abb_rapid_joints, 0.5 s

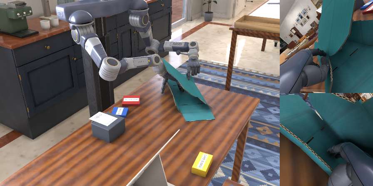R joints 5 67 -99 86 43 -49 34, 417 145 775, 7 -3 -100, 49 87 1, 96, tips 15 -12 123, 21 106 124, 4 107 125, -12 107 122, -28 103 103. L joints 98 36 -76 85 94 -79 -78, 418 327 787, 24 -32 -92, -57 72 -40, 0, tips 32 -79 94, 29 -114 119, 5 -40 64, -10 -37 59, -22 -37 55. Torso joints 515. Base. Camera 1414 -1046 1596, -64 60 -48, 69 72 -3
T_ROB_R: MoveAbsJ [5.0,66.6,-98.8,86.4,42.8,-49.2,33.7], vmax, fine, tool0;
T_ROB_R: g_MoveTo 96.0;
T_ROB_R: Set_thumb [14.9,-11.7,122.8];
T_ROB_R: Set_index [20.7,105.6,124.2];
T_ROB_R: Set_middle [4.0,106.8,124.9];
T_ROB_R: Set_ring [-12.4,106.7,121.7];
T_ROB_R: Set_little [-27.8,103.2,102.9];
T_ROB_L: MoveAbsJ [98.4,36.0,-76.0,84.9,93.7,-78.6,-78.2], vmax, fine, tool0;
T_ROB_L: g_MoveTo 0.0;
T_ROB_L: Set_thumb [31.9,-79.0,93.6];
T_ROB_L: Set_index [28.7,-114.2,119.5];
T_ROB_L: Set_middle [5.4,-39.8,63.9];
T_ROB_L: Set_ring [-9.9,-37.3,59.1];
T_ROB_L: Set_little [-21.9,-37.1,54.8];
Set_torso [515.2];
Set_base [0.0,0.0,0.0];

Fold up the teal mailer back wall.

T_ROB_R: MoveAbsJ [3.3,67.0,-99.2,83.8,46.8,-50.7,31.8], vmax, fine, tool0;
T_ROB_R: g_MoveTo 88.0;
T_ROB_R: Set_thumb [14.4,-12.4,122.9];
T_ROB_R: Set_index [20.7,105.7,124.5];
T_ROB_R: Set_middle [5.2,97.8,127.8];
T_ROB_R: Set_ring [-12.4,106.8,121.6];
T_ROB_R: Set_little [-28.0,103.6,102.4];
T_ROB_L: MoveAbsJ [90.5,39.8,-69.3,75.1,102.2,-81.4,-84.6], vmax, fine, tool0;
T_ROB_L: Set_thumb [33.9,-76.0,95.5];
T_ROB_L: Set_index [30.2,-92.7,125.6];
T_ROB_L: Set_middle [5.5,-39.7,64.5];
T_ROB_L: Set_ring [-10.1,-37.5,59.9];
T_ROB_L: Set_little [-21.3,-37.3,55.0];
Set_torso [513.8];
Set_base [0.0,-0.1,0.0];
